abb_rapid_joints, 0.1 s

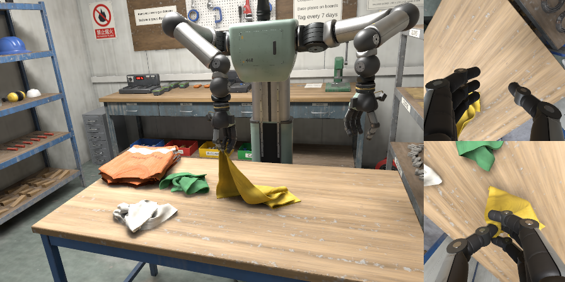R joints 110 14 -129 98 -51 8 21, 559 -69 1007, 13 4 -99, -87 48 -9, 1, tips 0 -3 142, 23 0 143, 0 15 149, -23 0 144. L joints 119 66 -126 108 -77 7 -13, 470 412 1055, 0 0 -100, 79 61 0, 45, tips 0 32 145, 23 -31 146, 0 -31 147, -23 -31 147. Torso joints 849. Base. Camera 1663 291 1449, -89 -33 -33, -32 94 -8
T_ROB_R: MoveAbsJ [110.5,13.7,-129.2,97.5,-50.7,8.4,21.4], vmax, fine, tool0;
T_ROB_R: g_MoveTo 0.8;
T_ROB_R: Set_thumb [0.0,-3.4,142.2];
T_ROB_R: Set_index [23.0,0.0,143.4];
T_ROB_R: Set_middle [0.0,15.1,148.8];
T_ROB_R: Set_ring [-23.0,0.0,143.7];
T_ROB_L: MoveAbsJ [118.6,66.4,-126.5,108.2,-76.9,7.0,-13.5], vmax, fine, tool0;
T_ROB_L: g_MoveTo 45.3;
T_ROB_L: Set_thumb [0.0,32.0,144.9];
T_ROB_L: Set_index [23.0,-30.6,146.4];
T_ROB_L: Set_middle [0.0,-31.0,146.6];
T_ROB_L: Set_ring [-23.0,-31.0,146.6];
Set_torso [848.9];
Set_base [0.0,0.0,0.0];

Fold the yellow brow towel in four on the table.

T_ROB_R: MoveAbsJ [105.8,16.8,-128.5,94.9,-52.3,7.6,18.1], vmax, fine, tool0;
T_ROB_R: g_MoveTo 0.0;
T_ROB_R: Set_thumb [0.0,6.2,137.1];
T_ROB_R: Set_index [23.0,-0.3,143.3];
T_ROB_R: Set_middle [0.0,-1.6,142.4];
T_ROB_R: Set_ring [-23.0,-0.5,143.2];
T_ROB_L: MoveAbsJ [118.4,66.4,-126.6,108.1,-76.7,6.9,-13.5], vmax, fine, tool0;
T_ROB_L: g_MoveTo 44.3;
T_ROB_L: Set_thumb [0.0,31.2,144.9];
T_ROB_L: Set_index [23.0,-31.0,146.3];
T_ROB_L: Set_ring [-23.0,-31.4,146.7];
Set_torso [850.3];
Set_base [0.0,0.1,0.0];
